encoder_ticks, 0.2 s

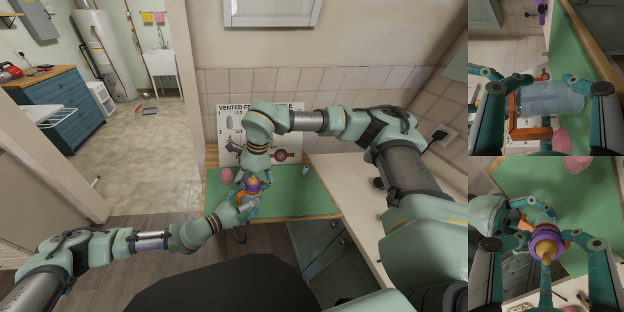R joints 92 41 -89 117 -124 111 -66, 440 -172 157, 2 0 -100, 27 -96 0, 54, tips 0 -35 146, 31 18 147, -30 17 146. L joints 55 21 -101 108 -35 -29 135, 419 -173 75, 36 -93 -13, -51 -8 -86, 68, tips 0 36 146, 29 -15 146, -49 -28 146. Torso joints 406. Base. Camera 108 -22 593, 73 -19 -66, -25 -97 0
3098,2516,1035,3381,632,3309,1300,54,0,-35,146,31,18,147,-30,17,146,2679,2284,902,3281,1653,1717,3579,68,0,36,146,29,-15,146,-49,-28,146,406,0,0,2048

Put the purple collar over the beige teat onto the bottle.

3098,2516,1035,3382,632,3309,1300,39,0,-14,138,5,0,134,-5,1,135,2675,2284,904,3277,1647,1722,3580,35,0,26,143,12,-7,140,-30,-17,145,406,0,0,2048
